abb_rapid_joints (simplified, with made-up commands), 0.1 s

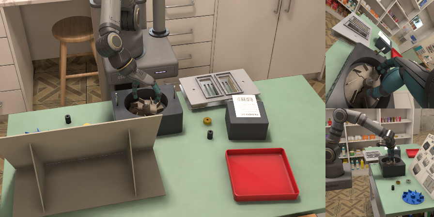R joints 21 16 7 106 42 56 -101, 472 0 883, 1 -1 -100, 46 89 0, 56, tips 13 5 105, 20 73 105, 5 73 105. Torso joints 444. Base. Camera 1562 -183 1748, -75 16 -64, 22 98 0
MoveAbsJ [21.2,16.1,7.1,106.0,41.8,56.3,-100.7], v10, fine, tool0;
g_MoveTo 55.7;
Set_thumb [12.9,5.1,104.8];
Set_index [20.0,73.4,105.4];
Set_middle [5.0,73.5,105.4];
Set_torso [443.6];
Set_base [0.0,0.0,0.0];

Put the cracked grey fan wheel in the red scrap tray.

MoveAbsJ [21.3,16.6,7.2,106.5,42.2,55.5,-101.6], v20, fine, tool0;
g_MoveTo 55.6;
Set_thumb [12.8,5.4,104.8];
Set_index [20.0,73.2,105.4];
Set_middle [5.0,72.1,105.4];
